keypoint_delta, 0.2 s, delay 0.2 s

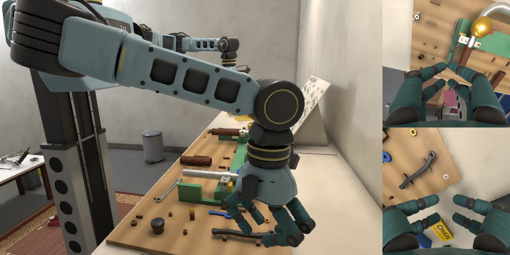R 100 281 323, -3 100 -2, 67 1 -74, 20, tips 19 -18 109, 19 18 109, -19 18 109, -19 -18 109. L 158 159 1042, 0 100 0, -5 0 -100, 2, tips 19 11 130, 19 -8 128, -19 -9 128, -19 10 128. Base. Camera 364, -2 26 96, 100 6 0

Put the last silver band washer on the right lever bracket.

R499538500499500503505499497t500499500i500501500m500501500r500499500 L500500500500500504500500495t500475484i500533474m500534474r500466474 B500500500
